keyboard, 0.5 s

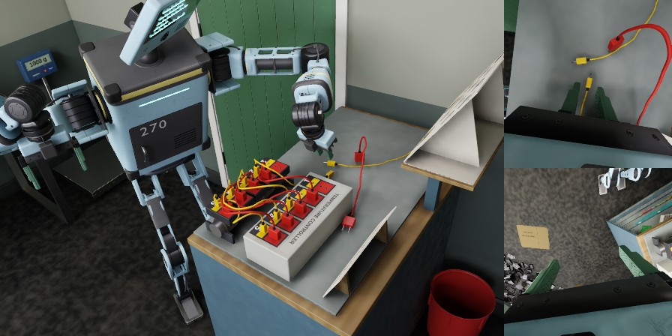R -567 626 873, 0 100 0, 85 0 52, 110. L 145 826 1133, 28 91 30, 72 0 -69, 30. Base. Camera 936, -7 60 80, 99 11 0

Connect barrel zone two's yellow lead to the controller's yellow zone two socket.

L> d11 f34 i2 l2
